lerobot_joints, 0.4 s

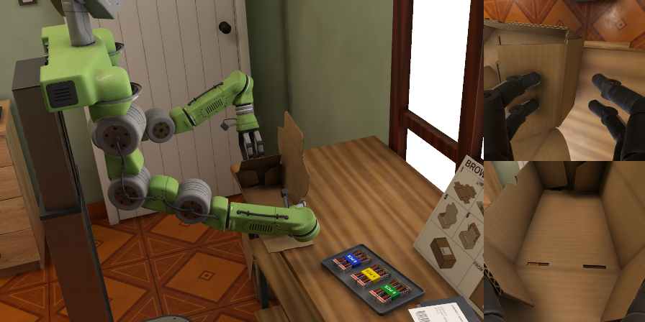R joints 17 -3 60 21 106 -125 26, 507 -99 811, 0 91 -41, 100 1 0, 126, tips 18 -90 137, 18 90 136, -18 85 140, -18 -85 140. L joints 5 -13 84 41 83 -146 -28, 508 141 898, 0 -39 -92, 0 92 -39, 58, tips 18 39 147, 18 -35 146, -18 -39 146, -18 39 147. Torso joints 653. Base. Camera 39 -1624 1842, 21 86 -46, 96 -28 -8
{"right_j1.pos": 17.1, "right_j2.pos": -2.5, "right_j3.pos": 60.3, "right_j4.pos": 20.6, "right_j5.pos": 106.5, "right_j6.pos": -125.3, "right_j7.pos": 26.0, "right_grip.pos": 100, "right_thumb_x.pos": 18.2, "right_thumb_y.pos": -89.7, "right_thumb_z.pos": 136.9, "right_index_x.pos": 18.4, "right_index_y.pos": 90.4, "right_index_z.pos": 135.9, "right_middle_x.pos": -18.4, "right_middle_y.pos": 84.7, "right_middle_z.pos": 140.2, "right_ring_x.pos": -18.4, "right_ring_y.pos": -84.7, "right_ring_z.pos": 140.2, "left_j1.pos": 5.4, "left_j2.pos": -13.5, "left_j3.pos": 83.7, "left_j4.pos": 41.3, "left_j5.pos": 83.2, "left_j6.pos": -146.3, "left_j7.pos": -27.6, "left_grip.pos": 46, "left_thumb_x.pos": 18.2, "left_thumb_y.pos": 39.0, "left_thumb_z.pos": 146.6, "left_index_x.pos": 18.4, "left_index_y.pos": -35.4, "left_index_z.pos": 146.3, "left_middle_x.pos": -18.4, "left_middle_y.pos": -39.5, "left_middle_z.pos": 146.2, "left_ring_x.pos": -18.4, "left_ring_y.pos": 39.2, "left_ring_z.pos": 146.7, "t1.pos": 652.6, "forward.pos": 0.0, "left.pos": 0.0, "turn_left.pos": 0.0}

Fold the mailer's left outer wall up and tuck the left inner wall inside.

{"right_j1.pos": 16.9, "right_j2.pos": -2.9, "right_j3.pos": 61.1, "right_j4.pos": 20.6, "right_j5.pos": 106.7, "right_j6.pos": -125.5, "right_j7.pos": 26.6, "right_grip.pos": 100, "right_thumb_x.pos": 18.5, "right_thumb_y.pos": -88.1, "right_thumb_z.pos": 137.8, "right_index_x.pos": 18.4, "right_index_y.pos": 87.8, "right_index_z.pos": 136.9, "right_middle_x.pos": -18.4, "right_middle_y.pos": 83.9, "right_middle_z.pos": 140.4, "right_ring_x.pos": -18.4, "right_ring_y.pos": -84.1, "right_ring_z.pos": 139.7, "left_j1.pos": -7.2, "left_j2.pos": -11.8, "left_j3.pos": 77.9, "left_j4.pos": 45.7, "left_j5.pos": 65.1, "left_j6.pos": -143.8, "left_j7.pos": -23.3, "left_grip.pos": 25, "left_thumb_x.pos": 18.2, "left_thumb_y.pos": 30.1, "left_thumb_z.pos": 146.0, "left_index_x.pos": 18.4, "left_index_y.pos": -26.8, "left_index_z.pos": 144.9, "left_middle_x.pos": -18.4, "left_middle_y.pos": -28.1, "left_middle_z.pos": 145.4, "left_ring_x.pos": -18.4, "left_ring_y.pos": 27.6, "left_ring_z.pos": 145.0, "t1.pos": 648.9, "forward.pos": 0.0, "left.pos": -0.1, "turn_left.pos": 0.0}
